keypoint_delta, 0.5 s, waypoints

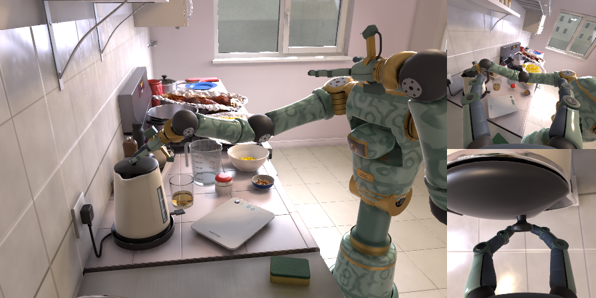R -242 369 820, -82 57 0, 0 0 -100, 16, tips 0 -13 96, 0 14 97. L 196 97 602, -41 7 91, 89 -16 42, 83, tips 0 50 96, 0 -49 97. Camera 1531, 0 39 92, 100 1 0

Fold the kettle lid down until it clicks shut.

R502502501502502564501503439t500468500i500532500 L499500500500501500500501500
